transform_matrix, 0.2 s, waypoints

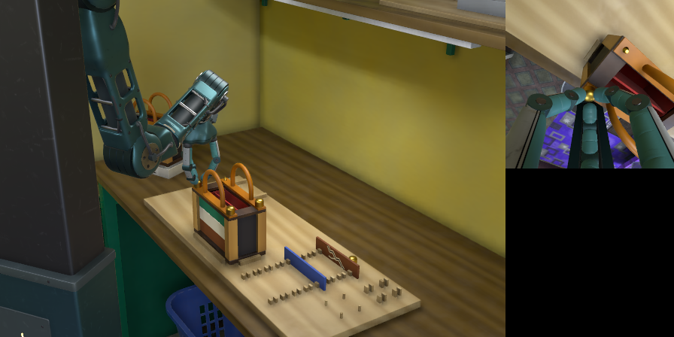R 448 1 174, -1 -1 -100, -51 -86 1, 13, tips 0 -15 153, 13 7 153, -13 7 152. Base. Camera -843 -684 813, 85 36 -39, 38 -92 -1
matrix: 0.861 -0.508 -0.006 0.448 -0.508 -0.861 -0.007 0.001 -0.001 0.009 -1.000 0.174; gripper: 0.013; thumb: 0.000 -0.015 0.153; index: 0.013 0.007 0.153; middle: -0.013 0.007 0.152
base: 0.000 0.000 0.000

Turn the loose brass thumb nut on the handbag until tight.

matrix: 0.996 -0.088 -0.005 0.449 -0.088 -0.996 -0.001 0.001 -0.005 0.002 -1.000 0.169; gripper: 0.012; thumb: 0.000 -0.015 0.152; index: 0.012 0.007 0.153; middle: -0.012 0.007 0.152
